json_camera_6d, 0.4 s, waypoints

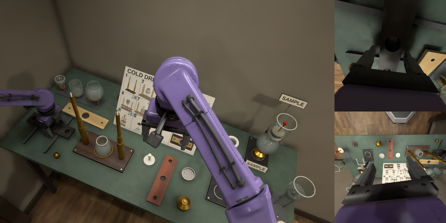R -5 69 608, -11 60 79, -98 -22 3, 86. L -522 70 1136, -10 59 80, 37 -72 59, 78. Base. Camera 1729, 11 -60 -79
{"right": {"position": [-0.005, 0.069, 0.608], "rotation": [-0.192, 0.770, -0.609, -0.976, -0.216, 0.033], "gripper": 0.086}, "left": {"position": [-0.522, 0.070, 1.136], "rotation": [-0.925, -0.354, 0.142, 0.366, -0.723, 0.586], "gripper": 0.078}, "base": [0.000, 0.000, 0.000]}

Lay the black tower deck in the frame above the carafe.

{"right": {"position": [-0.005, 0.069, 0.609], "rotation": [-0.196, 0.771, -0.605, -0.974, -0.222, 0.033], "gripper": 0.086}, "left": {"position": [-0.522, 0.070, 1.136], "rotation": [-0.926, -0.350, 0.139, 0.362, -0.722, 0.590], "gripper": 0.046}, "base": [0.000, 0.000, 0.000]}
